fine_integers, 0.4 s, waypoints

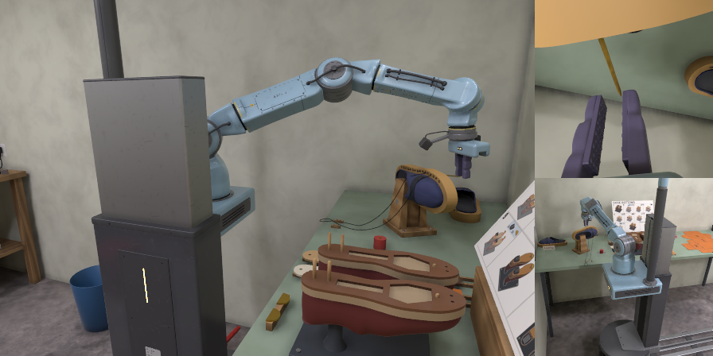R 222 -688 999, 4 -8 -100, 87 49 -1, 16. Base. Camera -826 -557 1222, 90 36 -24, 37 -93 -2
22181,-68803,99933,15441,26537,-754,1600,0,0,0

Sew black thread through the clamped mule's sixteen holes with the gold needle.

19847,-64617,100296,15722,26949,-220,1200,-14,0,0
